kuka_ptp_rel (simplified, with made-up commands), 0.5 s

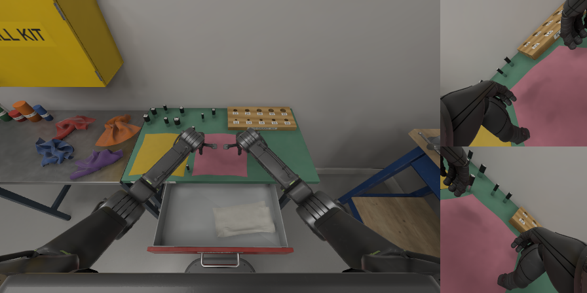R joints 33 13 -42 78 6 -65 41, 603 -87 880, 3 0 -100, 100 0 3, 53, tips 13 7 104, 18 72 105, 3 72 105, -11 72 102, -23 74 92. L joints 33 12 -42 77 6 -64 40, 606 86 879, 4 1 -100, -100 0 -4, 53, tips 13 -6 104, 18 -72 106, 3 -72 105, -11 -72 102, -23 -74 92. Torso joints 834. Base. Head 0 52. Camera 130 0 1496, 61 0 -79, 0 -100 0

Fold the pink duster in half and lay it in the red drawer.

R: PTP_REL {A1 -0.26, A2 -1.49, A3 -0.27, A4 -5.66, A5 -1.52, A6 4.67, A7 0.81}
L: PTP_REL {A1 0.25, A2 -1.89, A3 -0.22, A4 -6.56, A5 -0.69, A6 5.20, A7 0.17}
L: GRIP(52.8)
